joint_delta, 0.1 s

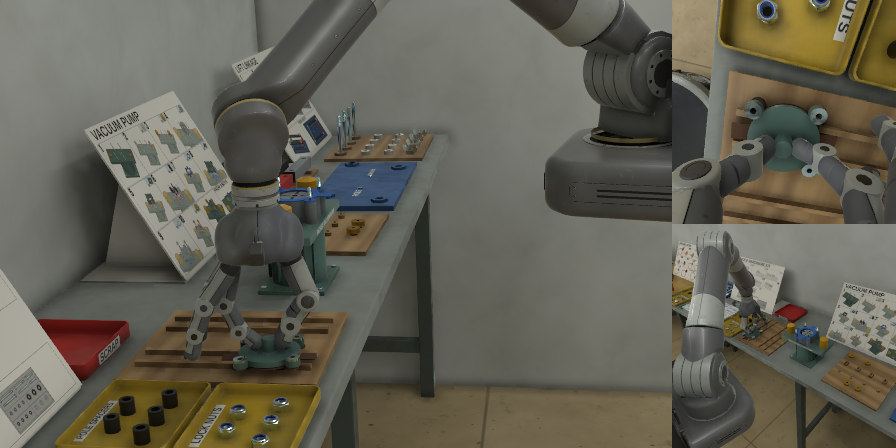R joints -51 47 1 86 -16 56 14, 448 490 51, 0 0 -100, 92 40 0, 14, tips 0 -20 175, 30 95 176, 0 17 178, -30 95 176. Torso joints 722. Base. Camera -160 1557 541, 41 -87 -27, -91 -41 -6

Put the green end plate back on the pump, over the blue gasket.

R501490501498495515491487t500513495i500500500m500480491r500500500 B500500500
